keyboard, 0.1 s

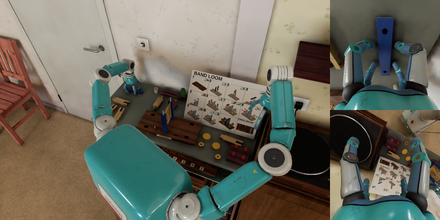R 352 766 668, 0 100 0, -69 0 73, 126, tips 0 -73 123, 72 0 123, 0 72 123, -72 0 123. L -310 1110 1281, 0 100 0, -34 0 94, 60, tips 0 36 123, 37 0 123, 0 -37 123, -37 0 123. Base. Camera 1125, -6 72 69, 100 8 0

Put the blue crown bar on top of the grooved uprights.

L> x1 thumb 0 -2 0 index -2 0 0 middle 0 2 1 ring 3 0 0
